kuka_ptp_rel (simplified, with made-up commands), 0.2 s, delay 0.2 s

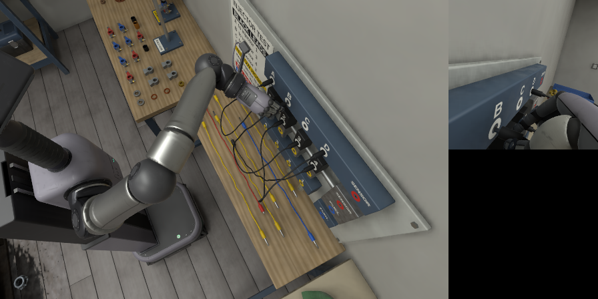R joints 135 17 56 79 72 96 -36, 620 -145 1232, 66 -17 -73, 2 -97 25, 3, tips 12 28 105, 13 50 106, 6 38 54, -8 36 48. Torso joints 782. Base. Camera 375 -426 1819, 10 38 -92, 89 -45 -8

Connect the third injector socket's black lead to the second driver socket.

PTP_REL {A1 -0.04, A2 -2.06, A3 -2.42, A4 0.41, A5 -2.39, A6 0.92, A7 -1.07}
GRIP(0.0)
SET_thumb({thumb_x 0.4, thumb_y 3.5, thumb_z -1.7})
SET_index({index_x 0.2, index_y -3.0, index_z -1.5})
SET_middle({middle_x 0.0, middle_y 0.0, middle_z -1.1})
